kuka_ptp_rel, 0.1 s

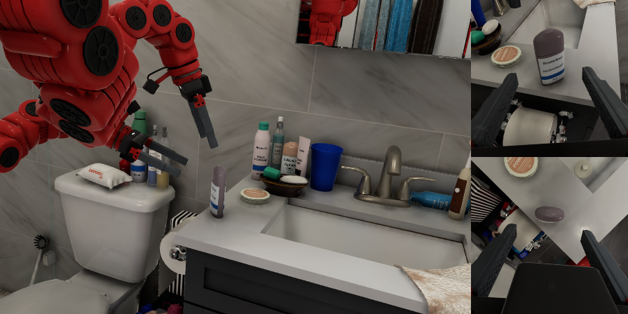R joints 3 15 -30 24 -81 -40 27, 613 -146 1078, 24 -29 -93, -77 -64 0, 80. L joints -3 7 5 22 73 -27 117, 606 -80 998, 28 -88 -38, -95 -30 1, 80. Torso joints 791. Camera -229 -532 1314, 90 33 -29, 37 -93 8

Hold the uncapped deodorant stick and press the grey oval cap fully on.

END
